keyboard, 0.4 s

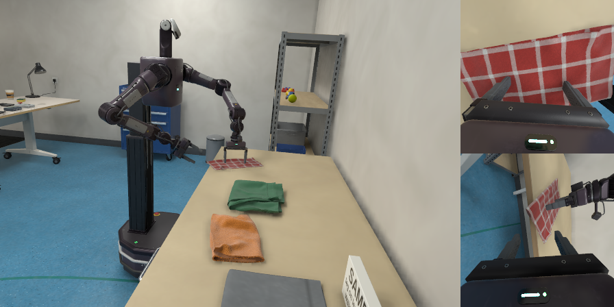R -160 568 1750, 87 49 9, 49 -87 -8, 72. L 66 603 1806, 1 99 -11, -99 0 -13, 110. Base. Camera 1417, 2 29 96, 100 -6 0

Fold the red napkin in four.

L> a4 r1 w1 e5 x1
